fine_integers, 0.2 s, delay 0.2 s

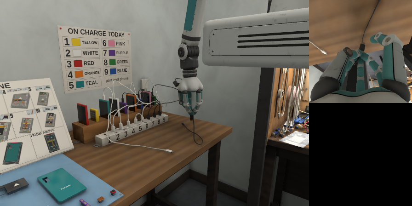R 427 -189 112, -9 -2 -100, -93 -36 9, 0, tips 0 -6 144, 48 -15 147, 4 5 143, -6 9 146, -10 -1 147. Base. Camera -32 560 354, 65 -72 -23, -74 -67 -1
42697,-18937,11190,25371,-17415,-982,0,0,-592,14416,4813,-1545,14706,429,528,14290,-633,928,14593,-987,-140,14650,0,0,0

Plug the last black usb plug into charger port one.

44084,-12632,11805,28372,-10656,-1391,0,0,840,13416,4800,-1553,14704,-365,-454,13409,131,-163,13839,392,120,13864,2,4,2
